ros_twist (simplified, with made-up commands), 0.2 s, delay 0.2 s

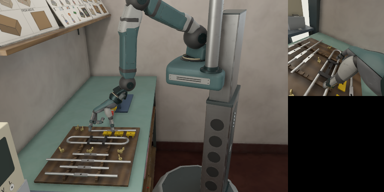R 353 411 79, -15 39 -91, 93 37 0, 61, tips 15 -5 125, 15 99 126, 6 44 74. Base. Camera -258 1147 623, 43 -82 -39, -89 -46 -3

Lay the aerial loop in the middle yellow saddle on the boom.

twist: {linear: {x: 0.014, y: 0.029, z: -0.073}, angular: {x: 0.02, y: 0.00, z: 0.00}}
gripper: {position: 0.061}
thumb: {thumb_x: 0.000, thumb_y: 0.000, thumb_z: 0.000}
index: {index_x: 0.000, index_y: 0.000, index_z: 0.000}
middle: {middle_x: 0.000, middle_y: 0.000, middle_z: 0.000}
cmd_vel: {linear: {x: 0.000, y: 0.000}, angular: {z: 0.00}}
